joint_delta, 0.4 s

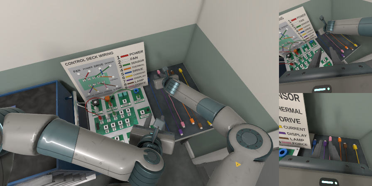R joints 101 44 -121 82 -118 25 50, 870 -330 63, 75 17 -64, 22 -97 0, 28. L joints 120 -14 -93 99 -109 83 103, 525 -272 260, 69 -20 -69, -27 -96 0, 37. Torso joints 590. Base. Camera 335 -225 805, 49 2 -87, -4 -100 -5

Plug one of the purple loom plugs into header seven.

R459456483422517445482500 L502500502499502501499500 T498 B500500500
